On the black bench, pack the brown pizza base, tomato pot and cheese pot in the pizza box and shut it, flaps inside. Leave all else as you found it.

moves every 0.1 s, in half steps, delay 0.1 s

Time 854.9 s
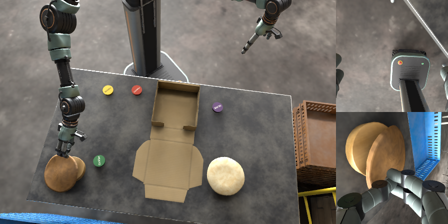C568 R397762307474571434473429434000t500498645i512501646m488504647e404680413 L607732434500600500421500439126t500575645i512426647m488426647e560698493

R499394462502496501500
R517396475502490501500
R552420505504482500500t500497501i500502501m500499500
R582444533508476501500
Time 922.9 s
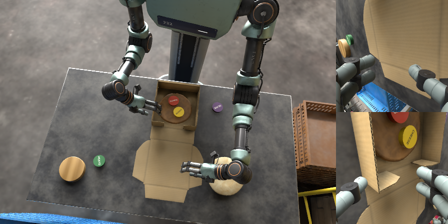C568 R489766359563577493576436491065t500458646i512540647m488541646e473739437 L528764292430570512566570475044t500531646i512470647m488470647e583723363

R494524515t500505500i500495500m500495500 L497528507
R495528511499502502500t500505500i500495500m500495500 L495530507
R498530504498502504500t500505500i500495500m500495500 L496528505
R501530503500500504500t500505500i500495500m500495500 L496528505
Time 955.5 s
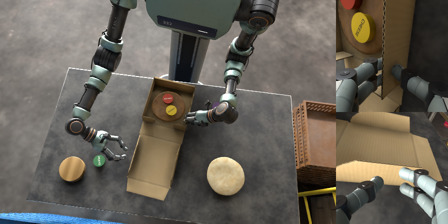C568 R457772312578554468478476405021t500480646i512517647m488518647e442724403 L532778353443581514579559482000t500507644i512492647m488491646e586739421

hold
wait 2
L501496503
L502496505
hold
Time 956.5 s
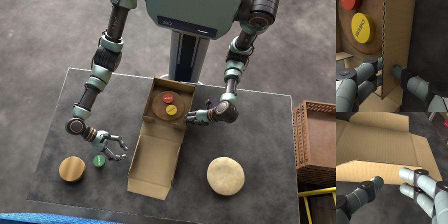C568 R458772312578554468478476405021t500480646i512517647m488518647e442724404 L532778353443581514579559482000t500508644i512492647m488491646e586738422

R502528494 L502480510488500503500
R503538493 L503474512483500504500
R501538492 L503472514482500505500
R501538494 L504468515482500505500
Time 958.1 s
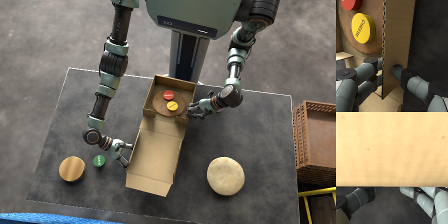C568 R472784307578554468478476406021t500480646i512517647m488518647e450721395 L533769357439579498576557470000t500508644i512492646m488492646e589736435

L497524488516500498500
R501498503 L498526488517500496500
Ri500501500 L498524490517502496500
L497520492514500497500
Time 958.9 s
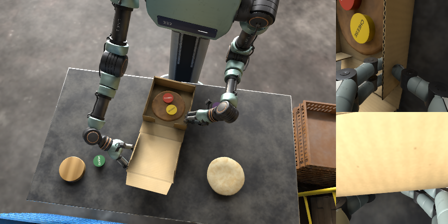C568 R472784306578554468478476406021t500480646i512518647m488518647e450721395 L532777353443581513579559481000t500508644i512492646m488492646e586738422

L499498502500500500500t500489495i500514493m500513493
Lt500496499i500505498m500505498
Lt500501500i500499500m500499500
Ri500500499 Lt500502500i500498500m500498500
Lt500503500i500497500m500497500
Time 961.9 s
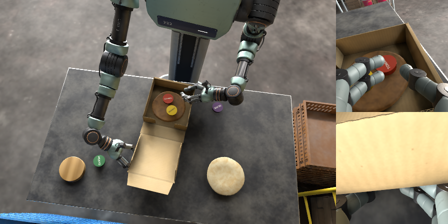C568 R472784306578554468478476406020t500480646i512517646m488518647e450720395 L527766386413542526535516592020t500519645i512482647m488482646e603729446

L490518544546480505500
L494528528527488503500
L497532512511496500500
L500532504
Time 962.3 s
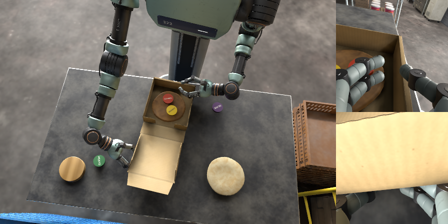C568 R472784306578554468478476406021t500480646i512518647m488518647e450720395 L525770395408531525521485596020t500519645i512482647m488482646e600726453

L502520501
hold
hold
Lm500499500
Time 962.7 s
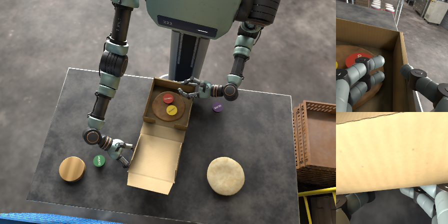C568 R472784307578554468478476406021t500480646i512518647m488518647e450720394 L525773395408530525521483596020t500520645i512482647m488482646e600726452

R502494501
R508476501499498497500
R514456504496496494500
R520440513494494489500
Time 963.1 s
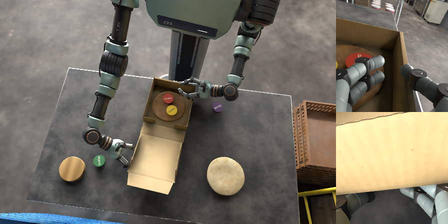C568 R472782307578553468478476406021t500480646i512518647m488518647e450721395 L525773395408530526521483596021t500520645i512482647m488482646e600727452

R526438526495494487500t500501500 Lt500498500
R530446546499494487500
R534456558502496486500 L503512503498500499500m500499501
R536462563506498485500
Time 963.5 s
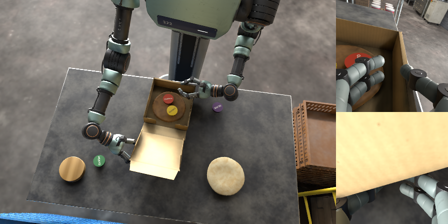C568 R477771311583546470480474405020t500481646i512518647m488518647e452727403 L525773395408530526521483596020t500519645i512482647m488482646e600727452

R537464562510498487500
R537466562514498489500
R536470563516500489500t500499500
R531476555513500490500 Lm500500499
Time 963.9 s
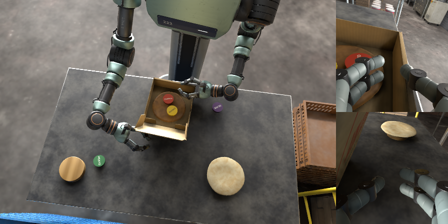C568 R484763324588540474479482404020t500482646i512518647m488518647e455733415 L525773395408529525521483596021t500520646i512482647m488481647e600727452

R524482545510500491500 L502512505
R514490528 Lt500498500
R506496511503500499500
Lt500498500
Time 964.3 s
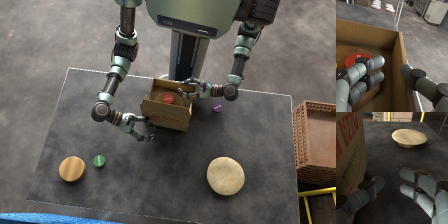C568 R489760333590537477479490403020t500481646i512518647m488518647e458736423 L525773395408529525521483596020t500519645i512482647m488482646e600727452

hold
hold
hold
R500500500
hold
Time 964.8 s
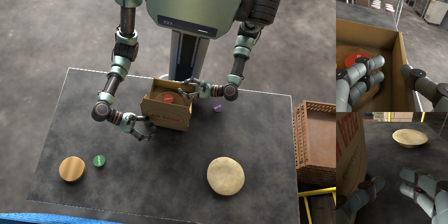C568 R489760333590537477479491403020t500481646i512518647m488518647e458736423 L525773395408529525521483596020t500519646i512482647m488482646e600727452

R498500499
R500500500t500499500
Lm500500501
hold
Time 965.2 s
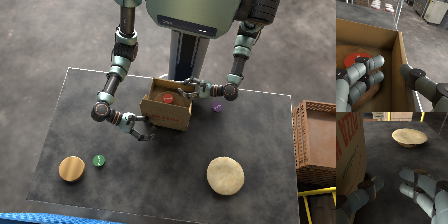C568 R489760333590537477479491403020t500481646i512518647m488518647e458736423 L525773395408529525521483596020t500519646i512482647m488482646e600727452

R505498513503500499500
R515498535510498498500 Lm500501500
R527498558512498497500
R532498573512498498500
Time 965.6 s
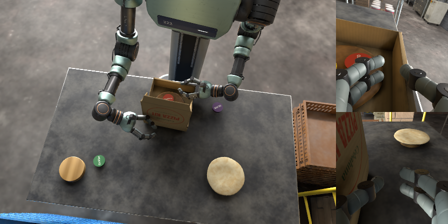C568 R491760336590537478479494402021t500481646i512518647m488518647e459737425 L525773395408529526521483596020t500519646i512482647m488482647e600727452

R529492578507500499500
R527482579
R521474572501500498500 L508502501m500500499
R515468561 L518484499499498497500
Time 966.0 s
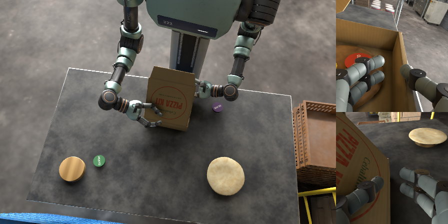C568 R496758350591538481480499402020t500481646i512518647m488518647e464739438 L525773395408529526521483596020t500519646i512482647m488482647e600727452

R508474541 L543468492498496499500
R505486519 L573460483t500500499
L585466480t500501500
L571474483
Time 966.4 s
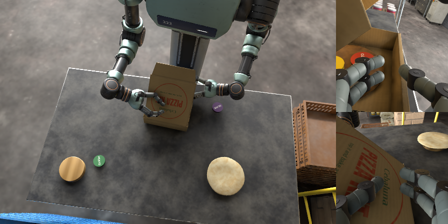C568 R498754359591537481480500402021t500481646i512518647m488518647e465739447 L533768394408531524519484597018t500518645i512482647m488482646e613723450

L544484489
Rt500500499 L517492496500500500500t500501500
hold
hold
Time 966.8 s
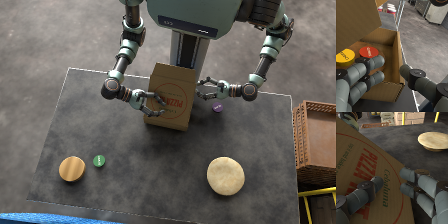C568 R499754359591537481480500402021t500480645i512518647m488518647e465739447 L544764391408531524520484597020t500519645i512482647m488482646e629716443

hold
hold
Rt500500501
L499500502
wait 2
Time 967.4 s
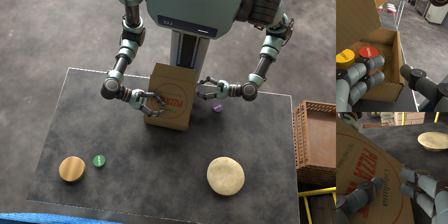C568 R499754359591537481480500402021t500481645i512518647m488518647e465739447 L543764391408531524520484597020t500519645i512482647m488482646e629716443

hold
R503512514496500500500 L506496501489500500500t500508500i500492499m500491500
R504526526490500502500 L513492501478500501500t500517500i500483499m500483500
R505538533486500503500 L519488502465500500500t500524500i500476500m500476500
R505542533481500503500 L521486502454500500500t500527500i500473500m500473500
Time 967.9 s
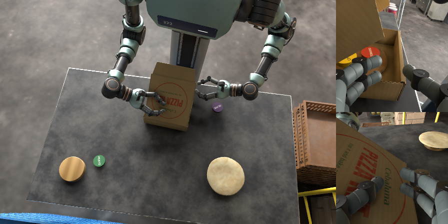C568 R499756361591537480480497402020t500481646i512518647m488518647e466739450 L544763391408532522520491598033t500526646i512476646m488475646e632714443

R504546530479500504500 L523484501451500498500t500525500i500472500m500472500
R505544524478500506500 L524484500452498499500t500527500i500476500m500476500
R504536517481500505500 L518488499462498501500i500479500m500479500
R502526512484500502500 L508492501474500500500
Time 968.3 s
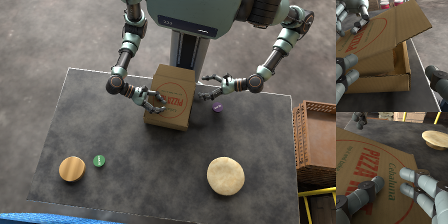C568 R500765367590537475480483403020t500481645i512518647m488518647e467738458 L549761390408538510520522596097t500558646i512443647m488443647e644702441

R499514506 L482496512488500497500t500506499
R499504502497500501500 L453498523500498496500t500504500
L433500530508498492500
L425502533510498491500t500501500
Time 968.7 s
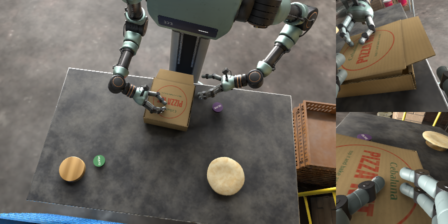C568 R501769368589536473481476405020t500481645i512518647m488518647e468737460 L547760392408540505519532593123t500571646i512430647m488430647e642701446

R497500501 L428502530510498491500t500499500
L437500525510498491500
L451500518508500492500
L474500510
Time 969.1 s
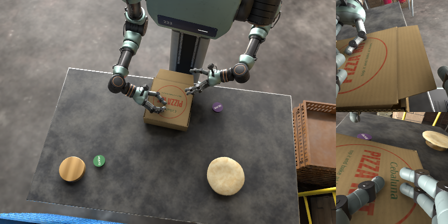C568 R500769368589536473481476405020t500481645i512518647m488518647e468737460 L532760398411544506519525595124t500571646i512430647m488430647e613711465

hold
Rt500499501 L502500501502500501500
hold
hold
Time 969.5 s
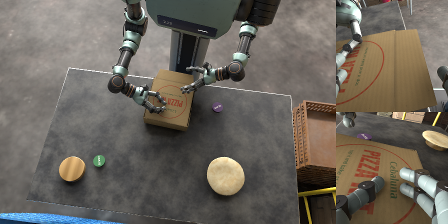C568 R500769368589536473481476405020t500481646i512518647m488518647e468737460 L529761400411546507520523595123t500571646i512430647m488430647e604712468

Rt500499500
hold
hold
L501498498
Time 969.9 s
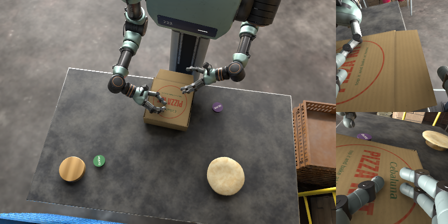C568 R500769368589536473481476405020t500481646i512518647m488518647e468737460 L529761400411546507520522595123t500571646i512430647m488430647e604712468

hold
hold
Rt500499500
Rt500497500i500502500m500502500 L497500501
Rt500487499i500510500m500510500 L497510503501500494500
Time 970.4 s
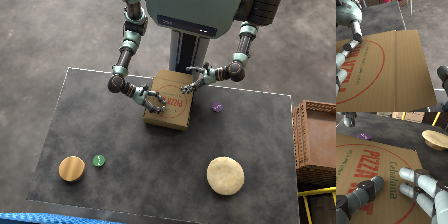C568 R500769368589536473481476405020t500481646i512518647m488518647e468737460 L529760399411546507520522595123t500571646i512430647m488430647e605713468

Rt500476499i500518500m500519500 L493524506500498489500
Rt500474498i500517500m500518500 L491532505500496489500
R500498500t500479498 L493536506500498491500
R500480500t500486498 L497534501
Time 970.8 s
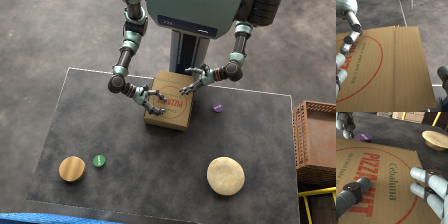C568 R500768368589536473481476405058t500460644i512534647m488535647e468737460 L528766400414551506519521596123t500571646i512430647m488430647e598713470

R502456501 L501532498
R505442489512500497500t500497500 L501520498
R510444476529500493500t500504502 L502510501
R512462462543500490500t500510503
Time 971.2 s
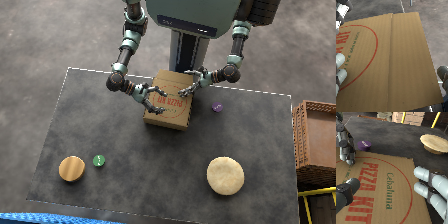C568 R501760367590537475480482404071t500450643i512537647m488538647e468737460 L527771400415552506520521596123t500571646i512430647m488430647e596714469

R515482456552500490500t500510502
R516494453557500490500t500507501
R516496453557500490500
R514494452557500490500
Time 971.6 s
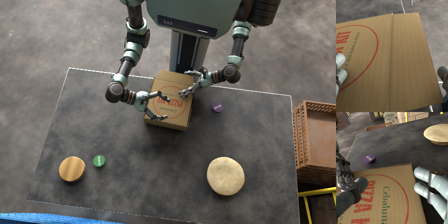C568 R504757358592537488480519404061t500460646i512537647m488538647e471739444 L528771400415552506520521596123t500571646i512430647m488430647e596714469

R515496454555500489500t500501500 Lm500500499
R515514461550500491500
R514536469543500492500
R508556486527500494500
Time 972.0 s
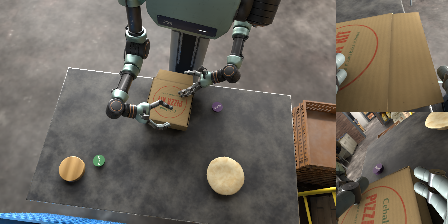C568 R507758349595532502483555418060t500460646i512537647m488538647e471737427 L528771400415552506520521596123t500571646i512430647m488430646e596714469

R504564502
R502550516502502501500
R503524523
R505508519 Lm500500501
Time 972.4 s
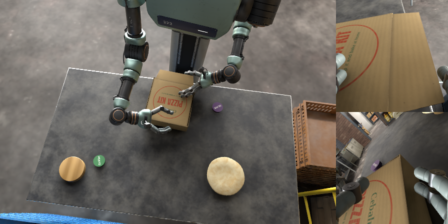C568 R508769350596529504484562423060t500461646i512537647m488538647e470737423 L528771400415552506520521596123t500571646i512430647m488430646e596714469

R502502510
Lm500500501
hold
hold
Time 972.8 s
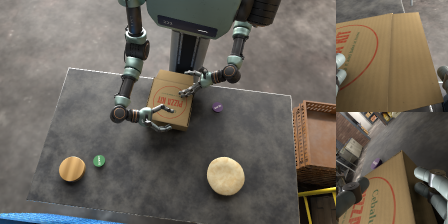C568 R508770352595530504484561423060t500461646i512537647m488538647e471737425 L528771400415552506520521596124t500571646i512430647m488429647e596714469

L499498493502500501500
L497498481m500501500
L497498477500500500500
L498498480496498500500
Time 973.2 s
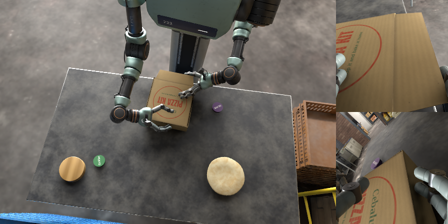C568 R508770352595530503484561423061t500461646i512537647m488539647e471737425 L527771398415552507520520596124t500571646i512430647m488430647e596716467

L497500486486498503500
Rm500497500 L498504490476500505500
L496504494479500504500
Rm500494500 L498500495t500495502
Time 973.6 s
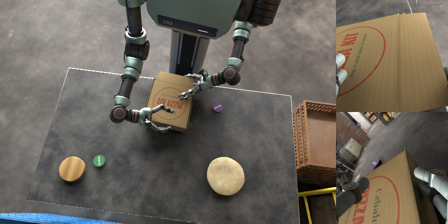C568 R508769351595530503484561422062t500461646i512537647m488542647e470737425 L527772396414551501519530593126t500575644i512430647m488430647e596716467

Lt500494502
Rm500493500 Lt500493503
Rm500492499 Lt500492503
Rm500491499
Lt500492503
Rm500490499 Lt500492503
Rm500490499 Lt500492503
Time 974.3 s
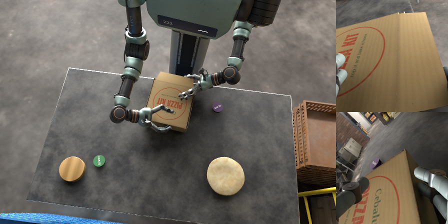C568 R508769351595530503483561422062t500461646i512537647m488541646e470737425 L527772396414550500519532593125t500573645i512430647m488430647e596715468

Rm500489499 Lt500492503
Lt500492503
Rm500488499
Rm500487499 Lt500492503
hold
Rm500486499
Lt500492502
Rm500485499 L498496490495502502500
L498492484488504502500
Rm500484499 L499488482483504504500
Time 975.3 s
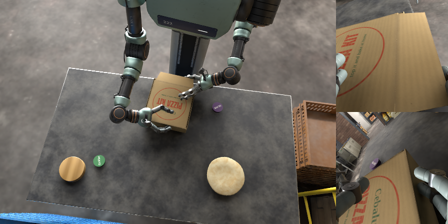C568 R508769351595530503483560422062t500461646i512537647m488541646e470737425 L527772395413550500520533592123t500571645i512430647m488430647e597715468

L497484481483500504500
Rm500482499 L494480480485500504500
Rm500481498 L491476474488500503500
Rm500479498 L490474467t500489504
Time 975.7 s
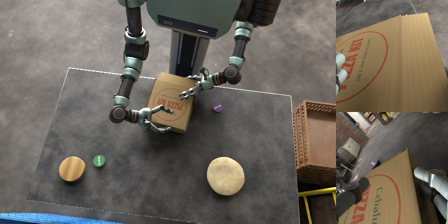C568 R508769350595531502483560422063t500461646i512537647m488543647e470737425 L527769393413549497520541589126t500574644i512430647m488430647e598715467

L489474460497498501500t500487505
Rm500475497 L488474458t500485506
Rm500472497 L489476460t500483507
Rm500476496 L492484477t500487505
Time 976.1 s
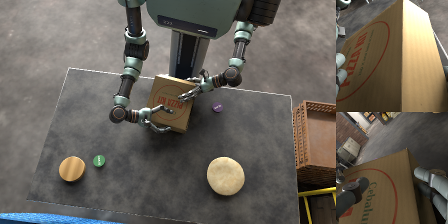C568 R508770351595530503483560422059t500461646i512537647m488536646e470737425 L526765387413549496519541589122t500569646i512430647m488430647e598718465

hold
Rm500488498 Lt500493502
Rm500490498 L497496497497500501500t500493501
Rm500492499
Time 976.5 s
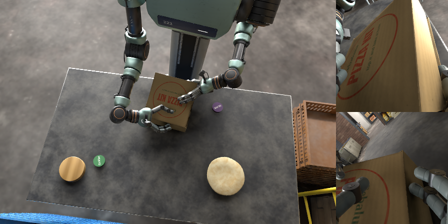C568 R508770351595530503483561422056t500461646i512537647m488530646e470737425 L525764386413549497520541589121t500568648i512430647m488430647e597719463

Rm500493499 Lt500494501
Rm500495499 L500500491503504499500t500494501
Rm500496500 L500502485510508498500t500494501
Rm500497500 L500504480517508496500t500495501
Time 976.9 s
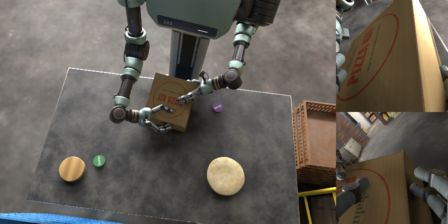C568 R508770351595530503483561422057t500461646i512537647m488532646e470737425 L525764385413549500522539589120t500568647i512430647m488430647e597720462

Rm500498500 L502508486519504497500t500498500
Rm500499500 L501510492517504505500t500500499
Rm500499500 L498510499515508520500t500501500
Rm500500501 L499508502513508521500t500502500
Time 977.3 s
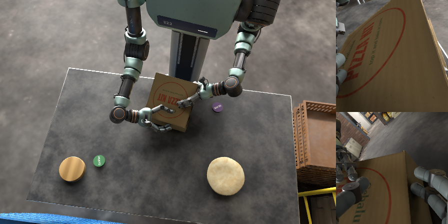C568 R508769351595530503484561422058t500461646i512537647m488533646e470737425 L525765382412547509525528593119t500566646i512430647m488430647e599726453

Rm500501500 L499504502506504511500t500502500
L499500502t500502500
Rm500500499 Lt500502500
Lm500503501
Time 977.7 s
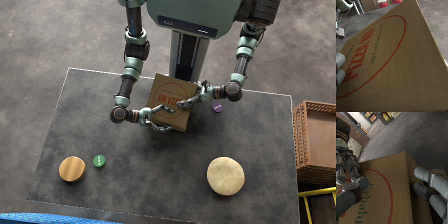C568 R508769351595530503484561423059t500461646i512537647m488536646e470737425 L525766383409540513525527593123t500570646i512430647m488428646e602727449

Rm500499500
Rm500499501 L497500501501502503500m500504501
L496502498506508516500t500499500
L494504498510514528500
Rm500499500 L494506498512514533500m500504502
